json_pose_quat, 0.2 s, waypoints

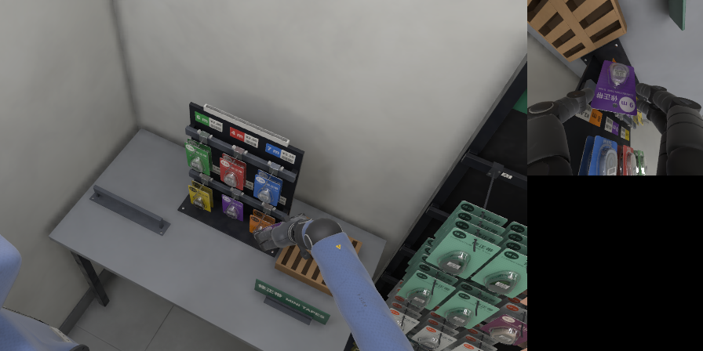R 735 -297 202, 33 42 -84, -85 52 -8, 70, tips 0 -47 175, 15 44 178, -15 48 178. Base. Camera 31 -493 1533, 53 20 -82, 45 -89 8
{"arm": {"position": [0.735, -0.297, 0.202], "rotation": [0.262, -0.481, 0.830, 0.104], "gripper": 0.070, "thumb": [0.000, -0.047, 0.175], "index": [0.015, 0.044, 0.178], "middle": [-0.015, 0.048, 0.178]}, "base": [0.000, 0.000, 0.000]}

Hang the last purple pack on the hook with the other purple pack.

{"arm": {"position": [0.717, -0.275, 0.195], "rotation": [0.268, -0.418, 0.864, 0.085], "gripper": 0.055, "thumb": [0.000, -0.043, 0.175], "index": [0.015, 0.043, 0.178], "middle": [-0.015, 0.042, 0.178]}}
